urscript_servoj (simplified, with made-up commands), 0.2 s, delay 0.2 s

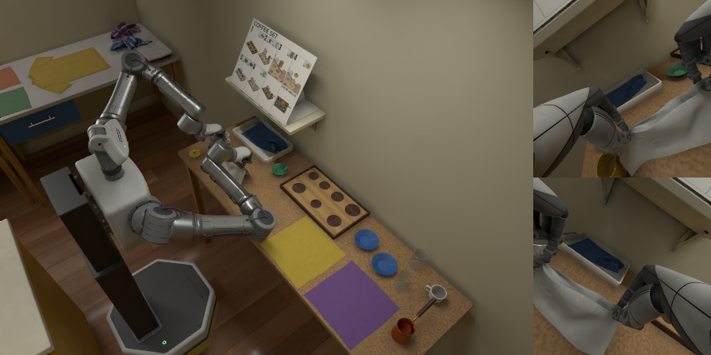R joints 59 31 -59 126 27 -103 84, 585 0 101, 11 8 -99, 99 6 12, 0, tips 17 40 134, 18 55 135, 7 49 68, -11 47 60. L joints 109 65 -109 123 -128 56 -79, 576 171 102, 12 -7 -99, -99 -3 -12, 0, tips 17 -41 133, 19 -57 134, 7 -49 67, -11 -46 60. Torso joints 651. Base. Camera -70 -1057 1360, 40 54 -74, 79 -61 -1
right: servoj([1.0271, 0.5346, -1.0276, 2.2053, 0.4706, -1.7989, 1.4609])
right: rq_move(255)
right: set_thumb([0.017, 0.040, 0.134])
right: set_index([0.018, 0.055, 0.135])
right: set_middle([0.007, 0.049, 0.068])
right: set_ring([-0.011, 0.047, 0.060])
left: servoj([1.8997, 1.1353, -1.9033, 2.1517, -2.2292, 0.9734, -1.3787])
left: rq_move(255)
left: set_thumb([0.017, -0.041, 0.133])
left: set_index([0.019, -0.057, 0.134])
left: set_middle([0.007, -0.049, 0.067])
left: set_ring([-0.011, -0.046, 0.060])
set_torso([0.651])
set_base([0.000, 0.000, 0.0000])

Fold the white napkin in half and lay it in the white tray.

right: servoj([1.0684, 0.5344, -1.0654, 2.2050, 0.3173, -1.8071, 1.4838])
right: set_thumb([0.018, 0.054, 0.129])
right: set_index([0.020, 0.044, 0.130])
right: set_middle([0.007, 0.048, 0.068])
left: servoj([1.9110, 1.1702, -1.8732, 2.1908, -2.4090, 1.0017, -1.3266])
left: set_thumb([0.018, -0.052, 0.129])
left: set_index([0.020, -0.047, 0.130])
